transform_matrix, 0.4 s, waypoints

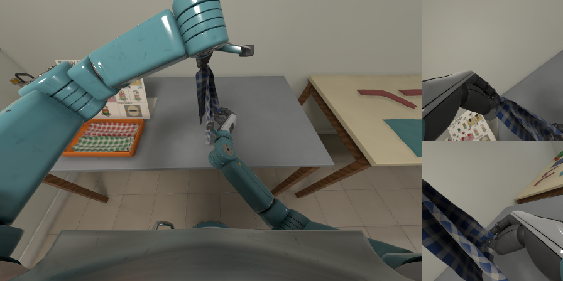R 559 -22 202, 83 51 -21, 52 -85 0, 0, tips 17 47 122, 23 55 125, 4 50 124. L 553 26 397, 37 6 -93, -92 -15 -37, 0, tips 17 -47 122, 22 -58 127, 5 -48 123. Base. Head 0 55. Camera 127 0 611, 57 0 -82, 0 -100 0
right matrix: 0.179 0.520 0.835 0.559 0.112 -0.854 0.508 -0.022 0.977 0.002 -0.211 0.202; gripper: 0.000; thumb: 0.017 0.047 0.122; index: 0.023 0.055 0.125; middle: 0.004 0.050 0.124
left matrix: 0.160 -0.916 0.369 0.553 -0.987 -0.150 0.056 0.026 0.004 -0.373 -0.928 0.397; gripper: 0.000; thumb: 0.017 -0.047 0.122; index: 0.022 -0.058 0.127; middle: 0.005 -0.048 0.123
base: 0.000 0.000 0.000
head: 0.001 0.961

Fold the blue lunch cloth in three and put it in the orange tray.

right matrix: 0.206 0.555 0.806 0.559 0.171 -0.831 0.529 -0.028 0.963 0.029 -0.266 0.207; thumb: 0.019 0.068 0.111; index: 0.019 0.035 0.116; middle: 0.005 0.044 0.120
left matrix: 0.147 -0.917 0.370 0.553 -0.989 -0.134 0.059 0.030 -0.005 -0.375 -0.927 0.396; thumb: 0.019 -0.069 0.110; index: 0.019 -0.034 0.115; middle: 0.005 -0.044 0.121
head: 0.001 0.960
